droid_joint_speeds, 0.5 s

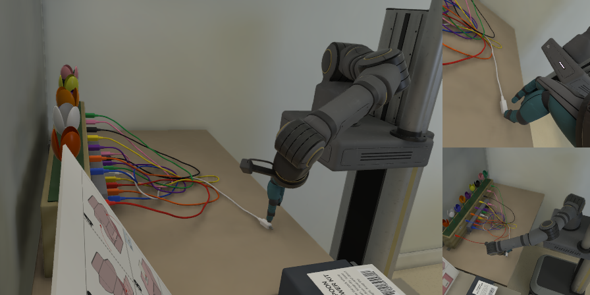R joints -77 84 -62 61 45 97 147, 379 284 37, 8 -4 -100, -51 -86 0, 10, tips 13 24 105, 13 55 106, 6 36 62. Torso joints 589. Base. Camera 740 908 413, -34 -88 -33, -94 33 10

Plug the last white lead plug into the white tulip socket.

[-0.55, -0.12, -0.15, 0.71, -0.20, -0.72, -0.80, 0.88, 0.000, 0.000, 0.000, 0.000, 0.000, 0.000, 0.000, 0.000, 0.000, 0.000, 0.000, 0.000, 0.000]
